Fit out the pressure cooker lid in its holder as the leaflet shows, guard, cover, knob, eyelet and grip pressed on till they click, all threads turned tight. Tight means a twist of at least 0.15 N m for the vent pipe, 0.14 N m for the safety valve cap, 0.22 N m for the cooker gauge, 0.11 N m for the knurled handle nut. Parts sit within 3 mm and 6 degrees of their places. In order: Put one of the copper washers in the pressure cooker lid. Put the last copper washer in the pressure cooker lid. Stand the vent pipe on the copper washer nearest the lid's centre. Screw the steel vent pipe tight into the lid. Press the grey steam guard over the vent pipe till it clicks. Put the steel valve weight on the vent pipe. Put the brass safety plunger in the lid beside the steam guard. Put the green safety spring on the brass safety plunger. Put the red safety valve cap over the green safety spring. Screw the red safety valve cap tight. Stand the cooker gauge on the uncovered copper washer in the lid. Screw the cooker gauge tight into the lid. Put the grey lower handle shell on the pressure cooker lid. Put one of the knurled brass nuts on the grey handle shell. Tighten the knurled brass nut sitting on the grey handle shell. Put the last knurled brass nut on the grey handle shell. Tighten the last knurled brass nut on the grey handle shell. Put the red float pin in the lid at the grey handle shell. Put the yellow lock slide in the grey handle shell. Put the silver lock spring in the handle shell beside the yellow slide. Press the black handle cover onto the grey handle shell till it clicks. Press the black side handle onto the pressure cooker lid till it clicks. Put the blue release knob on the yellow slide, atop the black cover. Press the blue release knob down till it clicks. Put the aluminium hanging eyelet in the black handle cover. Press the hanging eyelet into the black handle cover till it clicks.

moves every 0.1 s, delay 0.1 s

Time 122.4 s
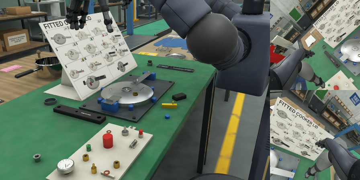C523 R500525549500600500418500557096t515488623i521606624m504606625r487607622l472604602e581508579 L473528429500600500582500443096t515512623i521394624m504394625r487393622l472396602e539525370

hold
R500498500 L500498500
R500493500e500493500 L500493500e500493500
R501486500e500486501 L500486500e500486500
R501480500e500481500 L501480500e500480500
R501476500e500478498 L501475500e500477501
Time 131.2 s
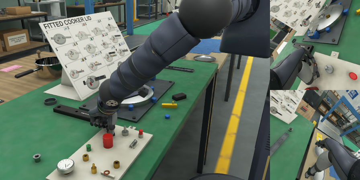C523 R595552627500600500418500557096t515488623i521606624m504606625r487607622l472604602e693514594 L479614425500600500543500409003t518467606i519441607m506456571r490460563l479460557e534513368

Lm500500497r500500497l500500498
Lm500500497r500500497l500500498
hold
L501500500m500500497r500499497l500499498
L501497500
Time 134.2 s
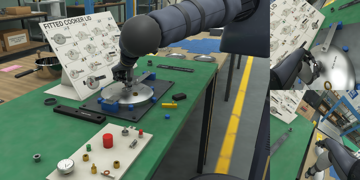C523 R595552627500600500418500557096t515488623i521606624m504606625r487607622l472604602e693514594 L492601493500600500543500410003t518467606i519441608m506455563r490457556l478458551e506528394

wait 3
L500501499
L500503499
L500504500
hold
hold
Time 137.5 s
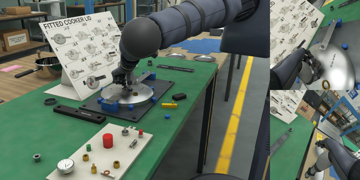C523 R595552627500600500418500557096t515488623i521606624m504606625r487607622l472604602e693514594 L492604493500600500543500410010t518471606i518436607m506456570r490459562l478460556e506529395

L498481477500509500500t500503500i500498499m500500503r500500502l500500502
L498488461500515500500t500502500i500500499m500500503l501501502
L496495454500517500500m500500503r500500502l501501502
L496500453500517499500r500500502l500500502
L495502454500518499500
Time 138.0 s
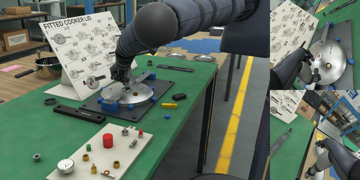C523 R595552627500600500418500557096t515488623i521606624m504606625r487607622l472604602e693514594 L491597478499600500524500403015t518474607i517432608m506456573r490459564l479461558e515520383

L495503455499518500500t500499500r500501501l500500501
L496503454499518500500r500501501
L496502453500519500500
L496502452501519500500
L496503452500519499500
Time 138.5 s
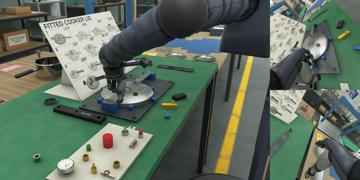C523 R595552627500600500418500557096t515488623i521606624m504606625r487607622l472604602e693514594 L489598452499600500490499400014t518474607i517432608m506456574r490460566l478461560e526513373

L496503453499519499500
L496503453500519500500
L496503452500519500500
L495502452499519500500e502503497
L495503452499519500500
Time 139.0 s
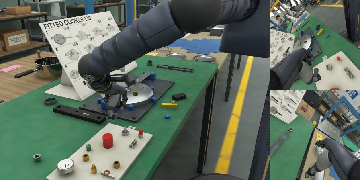C523 R595552627500600500418500557096t515488623i521606624m504606625r487607622l472604602e693514594 L487599425500600501456500410014t518474607i517432608m506456574r490460566l478461560e530511370

L495503452499519500500
L496503452499519500500
L496503453499519500500
L496504453499518500500
L496504453499518500500
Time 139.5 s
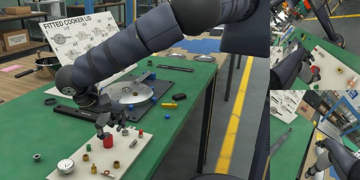C523 R595552627500600500418500557096t515488623i521606624m504606625r487607622l472604602e693514594 L486600401499600501430500429014t518474607i517432608m506456574r490460566l478461560e530512371

L496503457498517500500
L496504464498515500500
L497506474499511500500
L498507483499507500500
L499505491499504500500
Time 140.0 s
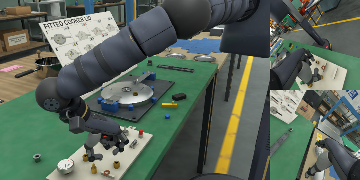C523 R595552627500600500418500557096t515488623i521606624m504606625r487607622l472604602e693514594 L484602377500600501411500454014t518474607i517432608m506456574r490460566l478461560e526514373

L500502497
hold
hold
L499505499499497500500
L497510499499494500500
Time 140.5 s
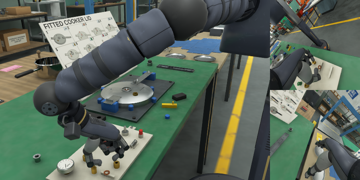C523 R595552627500600500418500557096t515488623i521606624m504606625r487607622l472604602e693514594 L484604375500600500410500457014t518474607i517432608m506456574r490460566l478461560e525515374

L498515500500495500500
L499517500500497500500
L500514500
L500510500
L500505500
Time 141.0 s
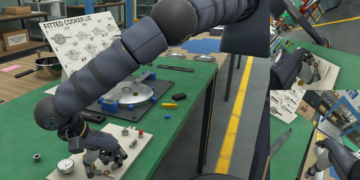C523 R595552627500600500418500557096t515488623i521606624m504606625r487607622l472604602e693514594 L483612375500600499413500451014t518474607i517432608m506456574r490460566l478461560e521518377

hold
hold
Lt500496500i500504500
L500500500i501505500
Lt500496500i501505500
Li501505500
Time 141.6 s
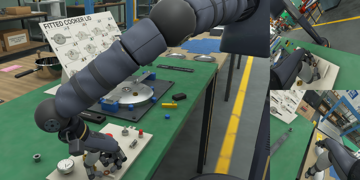C523 R595552627500600500418500557096t515488623i521606624m504606625r487607622l472604602e693514594 L483613375500600500413500451009t518470607i518436608m506456574r490460566l478461560e521518377

Lt500498500i500505500
Lt500498500i500505500
Lt500497500i500505500
Lt500497500i501505500
Lt500500499i500502499
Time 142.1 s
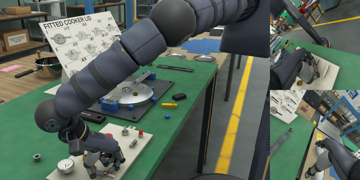C523 R595552627500600500418500557096t515488623i521606624m504606625r487607622l472604602e693514594 L483612375500600499413500451003t518467607i518442609m506456574r490460566l478461560e521518377

Lt500498498i501504497m500500498r500499498l500500498
Lm500500497r500500497l501500497
Lt500496498i501506497m500500497r500500497
Lt501496498m500500497r500500497l501499497
Li501507497m500500497r500500497
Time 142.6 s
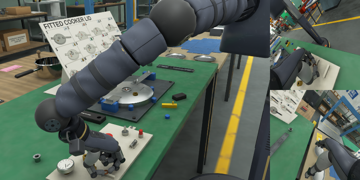C523 R595552627500600500418500557096t515488623i521606624m504606625r487607622l472604602e693514594 L483612375500600500413500451001t517466606i518443608m506456571r490460563l479461557e521518377

Lm500500497r500500497l500500498
Lt500497499i501505497m500500497r500500497l500500498
L499498499t500498499m500500497r500499498
L499496499
L500494499
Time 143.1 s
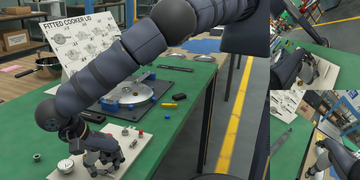C523 R595552627500600500418500557096t515488623i521606624m504606625r487607622l472604602e693514594 L483612375500600499413500451001t518466606i518443608m507456566r491459559l479460554e521518377

L500491500
L500489500t500497499i500502500r499499500l500499500
L500488501t500498502i500500503m500500509r500501507l500501506
L500492501t500497501i500502502r500501507l500501506
Lt499497501
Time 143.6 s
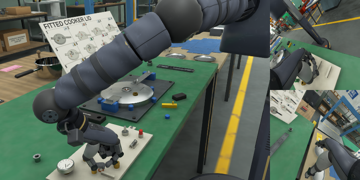C523 R595552627500600500418500557096t515488623i521606624m504606625r487607622l472604602e693514594 L483607375500600500413500451000t518462606i519448607m507457570r490460562l479461557e523516375

Lt499496500
L500499500t500505500i499492500
L500494500502500497500t500514500i498483500
L500491501503500495500t499521501i497479500
L503492507502500496500t497520507i497474509
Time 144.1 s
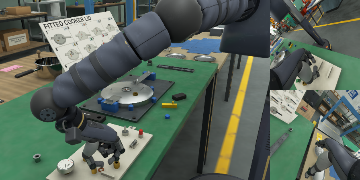C523 R595552627500600500418500557096t515488623i521606624m504606625r487607622l472604602e693514594 L483605375503600501413503451008t517469606i518437608m507456574r490460566l479461559e523516375

L506493513501499497500t498519514i498480515
L509494515501499499500t499516515
L510496516i500495506
L509498516i500498502
L507499513500499500500
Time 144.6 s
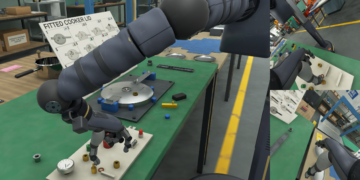C523 R595552627500600500418500557096t515488623i521606624m504606625r487607622l472604602e693514594 L487602382506600503413507451045t515495623i515412623m507456574r490460566l479461559e525514373

L503499507
hold
hold
L502504499503500501500
L503509498505500502500
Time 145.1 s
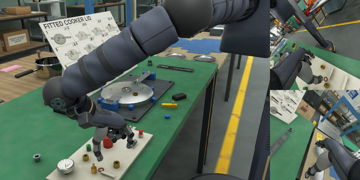C523 R595552627500600500418500557096t515488623i521606624m504606625r487607622l472604602e693514594 L488602385505600504414507450047t515496624i515411624m507456574r490460566l479461559e527513372

L502513498505500502500
L501515499503500501500
L501513499
L500510500
L500505500
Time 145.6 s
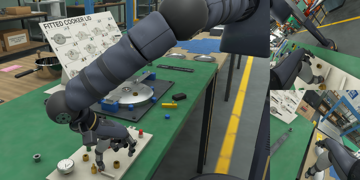C523 R595552627500600500418500557096t515488623i521606624m504606625r487607622l472604602e693514594 L489608385503599510414508450047t515496624i515411624m507456574r490460566l479461559e525515373

Lt499501500
hold
L499503500501500499500t498500500
Lt499500500
hold
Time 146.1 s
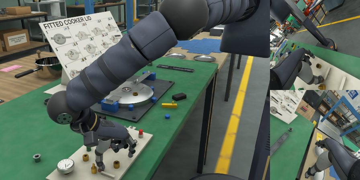C523 R596552627500600500418500557096t515488623i521606624m504606625r487607622l472604602e693513594 L489609385502600509414507450047t515496623i515411624m507456574r490460566l479461559e525515373

hold
L499502502
L498502505
L496502507
L495502509t498500499
L495501509t497500500
L495501509
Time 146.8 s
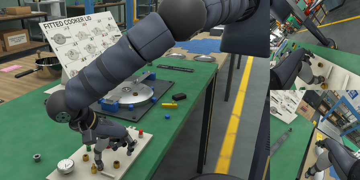C523 R596552627500600500418500557096t515488623i521606624m504606625r487607622l472604602e693514594 L488609387503600509414507450047t515496623i515411624m507456574r490460566l479461559e524515374

L496502509
L496502508t500499500
hold
hold
hold
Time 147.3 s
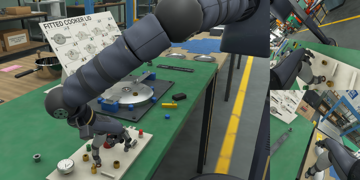C523 R596552627500600500418500557096t515488623i521606624m504606625r487607622l472604602e693514594 L486609391503600510414507450047t514496623i515411624m507456574r490460566l479461559e523516375

Lt498500499
Lt498500500
L499502502
L498501504t498500500
L497502505t497500500
L497501505t500499498i500503495
L498495503t502493493i501512484
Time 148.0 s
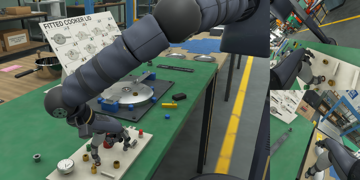C523 R596552627500600500418500557096t515488623i521606624m504606625r487607622l472604602e693514594 L485609392503600510414507450047t513495623i515411624m507456574r490460566l479461559e522516375

L499488501t503488484
L499483499500500500500t502489486i501509490
L497484497499500500500t501491491i501509497
L492490494497500501500t501491497i501506499
L488497492496500501500t501495499i501505500
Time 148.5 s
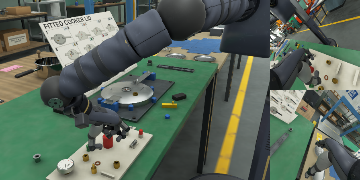C523 R596552627500600500418500557096t515488623i521606624m504606625r487607622l472604602e693514594 L484602392503600509414507450024t516481607i517428608m507456574r490460566l479461559e524515374

L486502491496500501500i500503500
L486504491496500501500
L489506492496500501500
L492506494497500501500
L496504497t500498499i501503499m500500499r500500499l500500499
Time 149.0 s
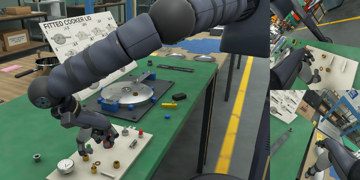C523 R595552627500600500418500557096t515488623i521606624m504606625r487607622l472604602e693514594 L477604387501600501414501450018t517477606i517432608m507456574r490460566l479461559e520517377

Lt500498500i500501500m499500500r500500501l501500500
Lt500499500i500501500r499500500
Lt500497500i500503499m500500498r500500498l500499499
Lt500499500i500499500m501500500r500500501l500500501
Lm500500501r500500501l500500501
L500501500
L500508500
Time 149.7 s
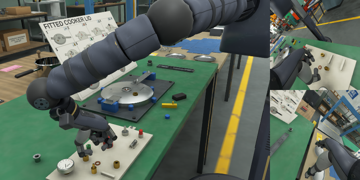C523 R595552627500600500418500557096t515488623i521606624m504606625r487607622l472604602e693514594 L476604386501600501414501450014t517474606i517434607m506457574r490460566l479461560e519518378

L499516500
L499519500
L500518501
L500514500
L500509500
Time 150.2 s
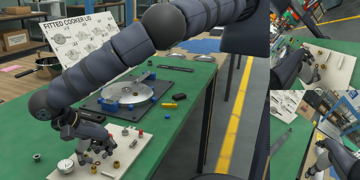C523 R595552627500600500418500557096t515488623i521606624m504606625r487607622l472604602e693514594 L476612386501600501414501450014t517474606i517433607m506456575r490460566l479461560e516522381

L500504499
L500502500
hold
Li499499501
Lt501496501i500503501
Li500504501
hold
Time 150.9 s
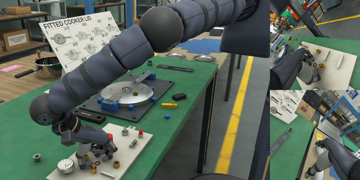C523 R595552627500600500418500557096t515488623i521606624m504606625r487607622l472604602e693514594 L476614386500600501414501450014t517473606i517433607m506456575r490460566l479461560e516523382

L500502500t500497500i500504500
Li500504500
Lt500498500i500504501
Lt500498500i500504501
Lt500497501i500504501
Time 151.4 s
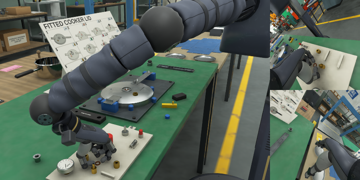C523 R595552627500600500418500557096t515488623i521606624m504606625r487607622l472604602e693514594 L476614386500600501414501450006t517469606i518439607m506457574r490460566l479461560e516523382

Lt500497500i500505500
Lt500497500
Lt500499499i500502499m500500499r500500499l500500499
Lt501497498i501504498m500500497r500500497l500500498
Lt501496497i501505497l501500497
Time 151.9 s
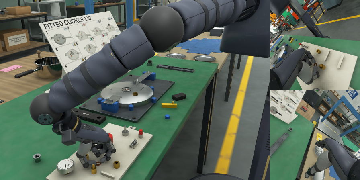C523 R596552627500600500418500557096t515488623i521606624m504606625r487607622l472604602e693514594 L476614386501600501414501450003t517467607i518441608m506457574r490460566l479461560e516523382

Lm500500497r500500497
Lt501495498i501506498m500500497r500500497l501499497
Lm500500497r500500497
hold
Lm500500497r500500497l500500498
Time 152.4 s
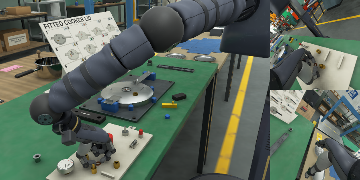C523 R596552627500600500418500557096t515488623i521606624m504606625r487607622l472604602e693514594 L476614386501600501414501450003t518467606i518441608m506456569r490460561l479460555e516523382

L499500499
L499498499m500500497r500499497l500500498
L500495500
L500491500i501505497m500500497l500499498
L500489500t500497498i500503498m500499498r500499499l500499499
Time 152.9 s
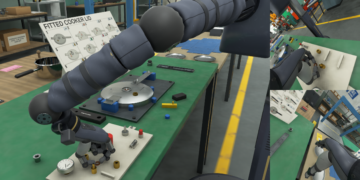C523 R595552627500600500418500557096t515488623i521606624m504606625r487607622l472604602e693514594 L476613386501600501414501450003t518467607i519442608m506456565r490459558l479460553e516522381

L501487501m500499500r500499500l500499500
L500482503m500500502r500499502l500500502
L500478506500499500500t500498499m500500503
L501478516500496500500m500500503
L500481527500493500500
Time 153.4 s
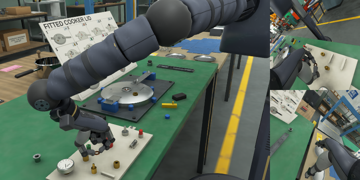C523 R595552627500600500418500557096t515488623i521606624m504606625r487607622l472604602e693514594 L476604388500600501414501449003t518467607i518441608m506456565r490458559l478459553e519518378

L500488537500490500500
L500495543500489499500
L500498546500488499500
L501499547500488500500r500500501l501501501
L501498546501488501500t500497498
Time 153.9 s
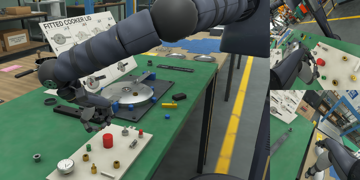C523 R595552627500600500418500557096t515488623i521606624m504606625r487607622l472604602e693514594 L476599408501600500425501434003t518467607i518442608m506456567r490458559l478459554e521516377

L501498546501488500500i501504498m500500499r499500500l501500500
L501498546500488500500t500496498r499500498l500499499
L500498546500488500500m500500498l500499498
L500498546501488500500
L501498546501488501500i501505498m500499498r500499498l500500498
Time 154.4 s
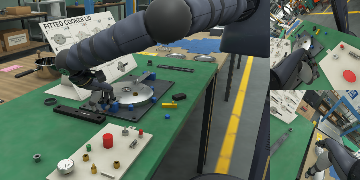C523 R595552627500600500418500557096t515488623i521606624m504606625r487607622l472604602e693514594 L476598434501600500442500419003t517467607i519442608m506456566r490458559l478459553e518518379

L501498546500488501500t501495497m500499498e489502509
L501498545500488500500i501506497l500499499e488501512
L500498546501488500500t501494497m500500499r500499499
L501499546501488500500
L501499546500488501500
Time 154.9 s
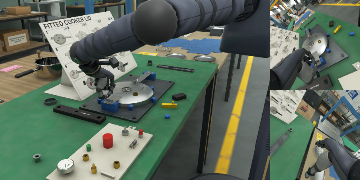C523 R595552627500600500418500557096t515488623i521606624m504606625r487607622l472604602e693513594 L475597460501600500462500407004t518467607i519442608m506455564r490457557l478458551e512520385

L501498545500488501500
L501498544500489500500
L501500542500489500500
L501504536500490500500
L501507528501493500500e490502517
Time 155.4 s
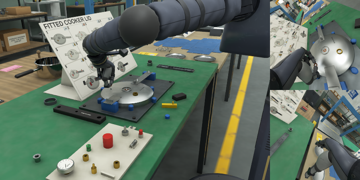C523 R595552627500600500418500557096t515488623i521606624m504606625r487607622l472604602e693513594 L475596485500600499483499401004t518467607i519442608m506455563r490457556l478458551e504523396

L500510516501496501500
L500512506500498501500
L500508501
hold
L500500500
